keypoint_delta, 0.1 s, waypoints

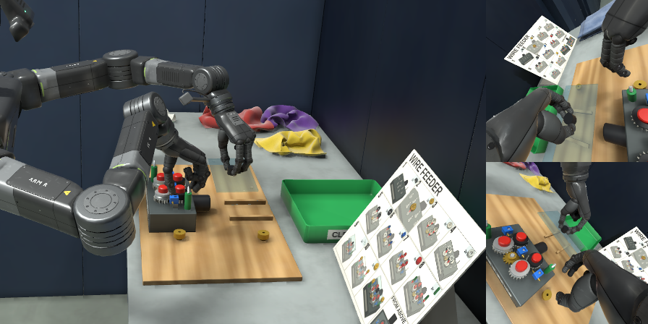R -87 625 1364, 0 100 1, 85 0 52, 39, tips 15 20 124, 24 73 125, 6 74 125, -10 40 66, -21 39 59. L 21 627 1507, 0 100 0, -74 0 68, 16, tips 15 -32 124, 24 -64 126, 6 -63 125, -10 -42 56, -22 -42 51. Base. Camera 762, 3 38 93, 100 -8 0

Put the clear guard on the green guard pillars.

R498550488490500511510501488t500500500i500500500m500500500r500500500l500500500 L433471488508499491488499510t502484494i499509498m500507497r500500500l501501501
